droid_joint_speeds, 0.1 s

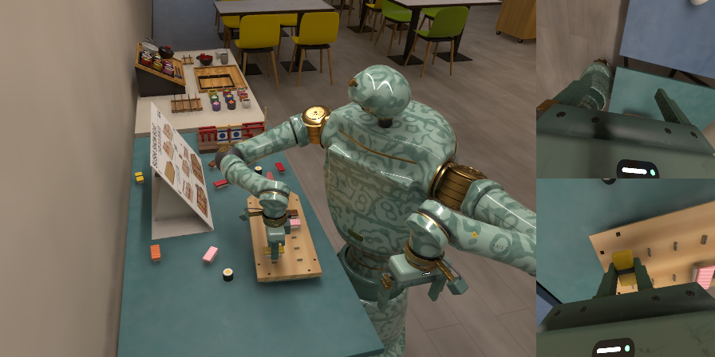R joints 82 32 -76 117 121 -125 -17, 427 -104 863, -1 0 -100, -61 -79 1, 28. L joints 121 65 -88 116 152 -129 159, 439 305 1031, 0 0 -100, 87 -50 0, 110. Torso joints 239. Base. Camera 1033 485 1713, -57 -59 -57, -72 69 1

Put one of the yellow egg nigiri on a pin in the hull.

[-0.02, 0.00, -0.01, 0.01, -0.03, 0.01, 0.00, 0.80, 0.00, 0.01, 0.00, 0.00, 0.00, 0.00, 0.00, 0.00, 0.000, 0.000, 0.000, 0.00]
